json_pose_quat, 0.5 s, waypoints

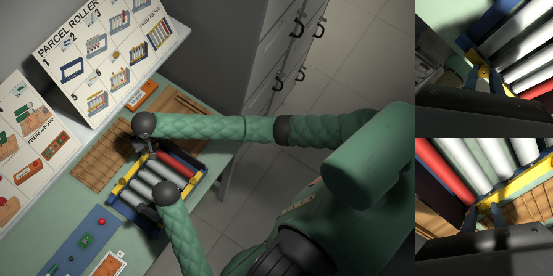R 707 48 81, 0 -1 -100, 29 96 -1, 31. L 488 176 80, -1 0 -100, 68 -73 0, 24. Base. Camera 129 504 1742, 25 -35 -90, -75 -66 5
{"right": {"position": [0.707, 0.048, 0.081], "rotation": [0.002, 0.149, 0.989, -0.004], "gripper": 0.031}, "left": {"position": [0.488, 0.176, 0.080], "rotation": [0.000, -0.931, -0.366, 0.003], "gripper": 0.024}, "base": [0.000, 0.000, 0.000]}

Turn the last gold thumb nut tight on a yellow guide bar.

{"right": {"position": [0.707, 0.050, 0.082], "rotation": [0.003, 0.508, 0.862, -0.002], "gripper": 0.014}, "left": {"position": [0.488, 0.176, 0.081], "rotation": [-0.002, -1.000, 0.009, 0.000], "gripper": 0.015}}
